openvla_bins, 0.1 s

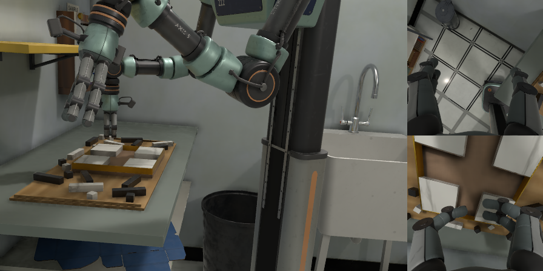R -318 5 1262, -6 97 22, 26 23 -94, 24, tips 0 -21 129, 12 20 130, -12 20 130. L -209 -35 599, -31 95 -9, -46 -7 89, 126, tips 0 75 145, 12 -74 147, -12 -74 147. Base. Camera 410, 6 -97 -22

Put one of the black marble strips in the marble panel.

128 131 128 128 128 128 49 128 128 128 128 128 128 128 128 128 128 130 128 128 128 128 255 128 128 128 128 128 128 128 128 128 128 128 128
